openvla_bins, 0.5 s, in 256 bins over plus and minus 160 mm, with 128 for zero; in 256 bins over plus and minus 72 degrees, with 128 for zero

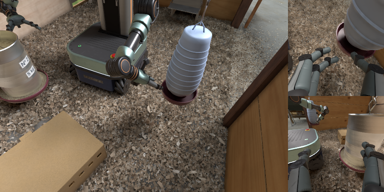R -674 -368 916, 67 69 -28, -71 47 -52, 126, tips 0 -75 146, 12 74 147, -12 74 147. L 46 -61 773, 59 19 78, 64 48 -60, 40, tips 0 47 145, 12 -21 146, -12 0 140. Camera 825, 6 -65 -76

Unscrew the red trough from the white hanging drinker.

128 128 128 128 128 128 255 128 128 128 128 128 128 128 128 128 148 139 140 129 130 126 81 128 128 128 128 128 128 128 128 128
